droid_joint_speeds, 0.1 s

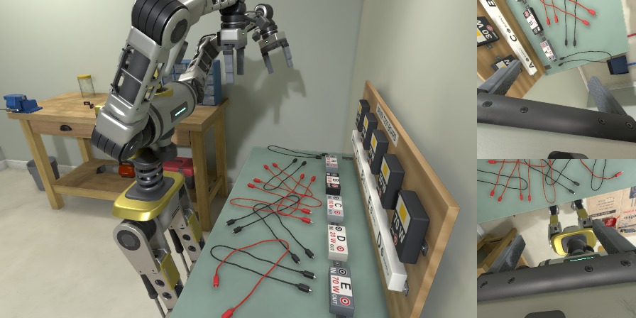R joints 148 5 -96 82 -32 98 -102, 275 45 1320, 0 0 -100, 0 -100 0, 110. L joints 15 112 16 98 -60 96 -117, 358 426 1280, 34 -11 -93, -69 64 -33, 110. Torso joints 464. Base. Camera 491 -785 1474, -22 87 -44, 97 24 -3

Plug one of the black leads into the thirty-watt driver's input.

[0.00, 0.00, 0.00, 0.01, 0.00, -0.01, 0.00, 0.00, -0.13, -0.75, 0.01, -0.12, -0.79, -0.33, 1.13, 0.00, 0.002, 0.000, 0.000, 0.00]
